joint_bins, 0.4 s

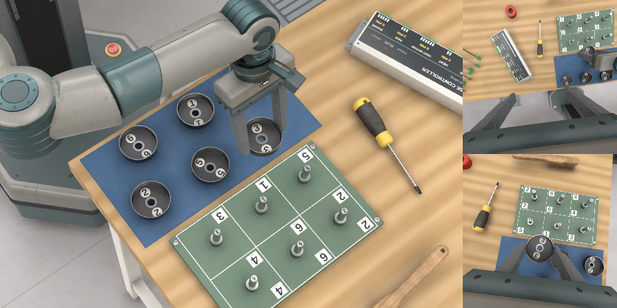R joints 95 4 -91 89 -100 88 -95, 633 100 114, 26 1 -97, 0 -100 -1, 69. L joints 136 52 -116 101 118 -97 44, 542 353 320, 0 0 -100, 0 -100 0, 128. Torso joints 693. Camera 1002 -338 1242, -30 30 -91, 61 79 6

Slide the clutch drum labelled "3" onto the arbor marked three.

127 159 127 129 128 122 99 118 128 128 128 128 128 128 128 255 128
